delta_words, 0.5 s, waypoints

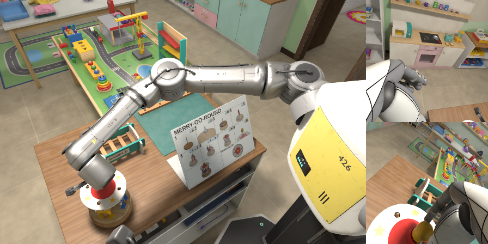R -276 779 431, 0 100 1, -46 -1 89, 22, tips 14 24 134, 17 78 136, 7 47 78, -11 43 69. L -137 450 105, -24 67 70, 78 -30 55, 104, tips 9 10 133, 25 -112 135, 7 -113 135, -11 -113 131. Base. Camera 1009, 2 73 68, 100 -3 0

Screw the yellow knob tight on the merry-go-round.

R up 1 near 1 ccw 63 tipright 1 open 1t500500500i500500500m500500501r500500502 L right 0 tipaway 0 B500500500
